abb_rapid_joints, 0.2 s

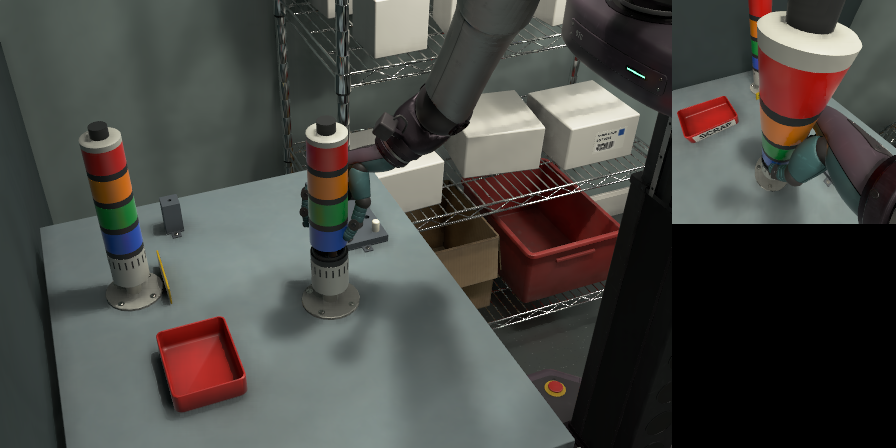R joints -25 79 -32 118 3 -48 90, 493 -83 142, 38 26 -89, 57 -82 0, 49, tips 14 15 124, 24 79 126, 6 79 125, -10 43 56, -22 42 51. Torso joints 946. Base. Camera 803 772 833, -28 -75 -60, -93 36 -2
MoveAbsJ [-24.8,79.3,-32.1,118.3,2.8,-47.8,89.5], vmax, fine, tool0;
g_MoveTo 48.5;
Set_thumb [14.2,15.3,124.4];
Set_index [24.0,78.9,125.6];
Set_middle [6.0,78.7,125.2];
Set_ring [-10.3,42.7,56.0];
Set_little [-22.0,41.8,50.9];
Set_torso [945.6];
Set_base [0.0,0.0,0.0];

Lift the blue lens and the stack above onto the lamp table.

MoveAbsJ [-24.8,79.0,-32.2,118.6,2.5,-47.7,89.6], vmax, fine, tool0;
g_MoveTo 33.8;
Set_thumb [17.7,46.4,116.9];
Set_index [22.0,61.8,122.6];
Set_middle [6.0,63.7,121.2];
Set_ring [-10.7,43.2,55.8];
Set_little [-21.6,41.8,50.9];
